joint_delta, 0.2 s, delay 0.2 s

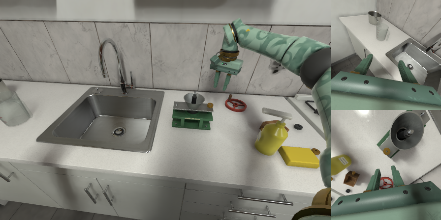R joints 112 59 -104 60 -121 114 -151, 530 -517 1089, 0 0 -100, 92 40 0, 31. L joints 52 46 -25 129 67 -116 -96, 546 288 1170, 86 7 -50, 9 -100 1, 72. Torso joints 351. Base. Head -28 38. Camera 138 -39 1400, 70 -37 -62, -46 -89 0

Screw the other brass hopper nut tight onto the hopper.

R501500500502500500501500 L499501501500500501499500 B470420542
